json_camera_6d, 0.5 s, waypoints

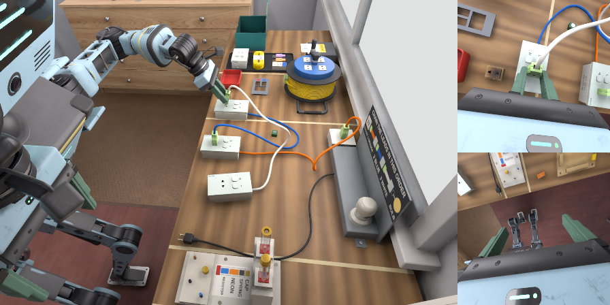R -210 114 348, 5 69 72, -13 72 -68, 110. L -14 -196 958, 61 61 51, -14 71 -69, 27. Base. Camera 634, -5 -69 -72
{"right": {"position": [-0.210, 0.114, 0.348], "rotation": [0.990, 0.059, -0.125, -0.129, 0.722, -0.680], "gripper": 0.110}, "left": {"position": [-0.014, -0.196, 0.958], "rotation": [0.779, -0.352, -0.519, -0.136, 0.713, -0.688], "gripper": 0.027}, "base": [0.000, 0.000, 0.000]}

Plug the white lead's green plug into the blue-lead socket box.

{"right": {"position": [-0.210, 0.114, 0.348], "rotation": [0.990, 0.059, -0.125, -0.129, 0.722, -0.680], "gripper": 0.110}, "left": {"position": [-0.011, -0.199, 0.963], "rotation": [0.773, -0.358, -0.524, -0.135, 0.714, -0.687], "gripper": 0.000}, "base": [0.000, 0.000, 0.000]}
